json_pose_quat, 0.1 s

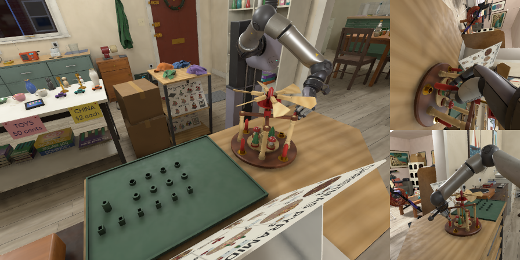R 523 -284 110, -33 -42 -85, 80 -59 -2, 4, tips 13 26 105, 14 48 106, 5 37 58, -8 35 51. Base. Camera 919 -896 485, -77 35 -54, 45 89 -7
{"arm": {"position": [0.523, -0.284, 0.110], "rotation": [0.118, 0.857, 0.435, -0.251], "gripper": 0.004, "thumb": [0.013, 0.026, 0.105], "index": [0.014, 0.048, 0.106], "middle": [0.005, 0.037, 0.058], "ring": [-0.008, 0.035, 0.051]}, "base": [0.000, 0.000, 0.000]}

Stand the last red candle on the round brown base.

{"arm": {"position": [0.507, -0.303, 0.087], "rotation": [0.117, 0.857, 0.435, -0.250], "gripper": 0.000, "thumb": [0.015, 0.031, 0.104], "index": [0.014, 0.043, 0.104], "middle": [0.005, 0.037, 0.057]}}
